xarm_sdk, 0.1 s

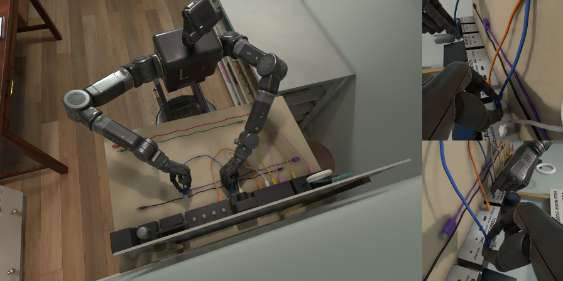R 640 -263 87, 77 -13 -63, 18 98 1, 6, tips 16 33 124, 17 62 125, 7 45 63, -10 43 56, -22 42 51. L 705 -73 36, 76 -13 -63, 14 99 -3, 7, tips 14 -31 124, 15 -61 126, 7 -45 62, -10 -43 56, -22 -42 51. Base. Camera 858 -300 997, -37 23 -90, 42 90 6
right.set_servo_cartesian([639.7, -262.6, 87.1, 178.7, 51.0, 168.5])
right.set_gripper_position(50)
right.move_thumb(15.5, 33.0, 123.7)
right.move_index(17.2, 62.1, 125.5)
right.move_middle(6.6, 45.2, 62.9)
right.move_ring(-10.3, 42.7, 55.8)
right.move_little(-22.2, 41.6, 50.8)
left.set_servo_cartesian([705.1, -72.8, 36.2, -177.3, 50.9, 173.8])
left.set_gripper_position(61)
left.move_thumb(14.1, -31.3, 124.5)
left.move_index(15.3, -61.2, 125.7)
left.move_middle(6.8, -45.2, 62.1)
left.move_ring(-9.8, -43.2, 56.0)
left.move_little(-22.0, -41.8, 50.9)
base.move(0.0, 0.0, 0.0)

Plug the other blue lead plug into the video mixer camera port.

right.set_servo_cartesian([642.6, -264.1, 86.3, 178.7, 51.2, 169.5])
right.set_gripper_position(0)
right.move_thumb(18.9, 43.4, 120.6)
right.move_index(17.3, 50.9, 121.4)
right.move_middle(6.6, 45.2, 62.0)
right.move_ring(-10.6, 43.0, 56.3)
right.move_little(-22.1, 42.4, 50.9)
left.set_servo_cartesian([706.5, -72.2, 36.8, -177.3, 50.9, 173.9])
left.set_gripper_position(0)
left.move_thumb(16.1, -44.3, 120.4)
left.move_index(17.3, -49.2, 121.7)
left.move_ring(-10.0, -43.2, 56.6)
left.move_little(-21.6, -41.9, 50.9)
